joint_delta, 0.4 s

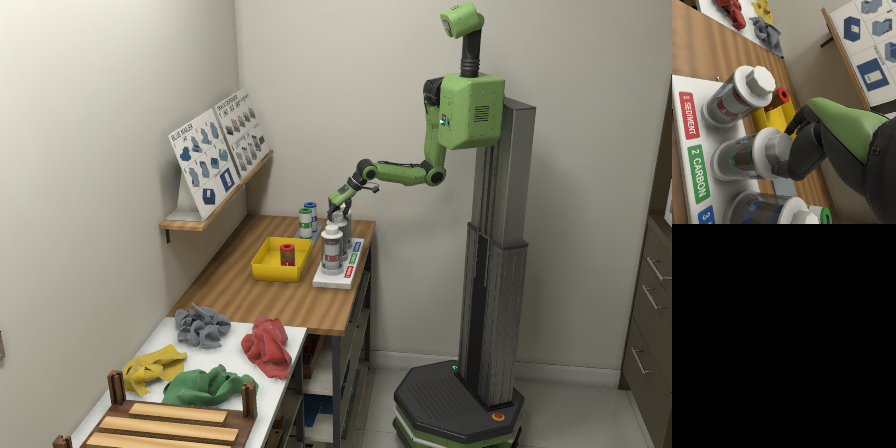R joints -8 12 113 -66 -12, 445 -250 203, 6 -32 -95, 98 19 0, 26, tips 13 19 124, 16 75 124, 7 45 63, -10 42 56. Torso joints 939. Base. Camera 1221 2078 1141, -29 -88 -37, -95 32 -1

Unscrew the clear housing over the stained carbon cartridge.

R506506500487551502t501497500i500502500m500500500r500500500 B500500500
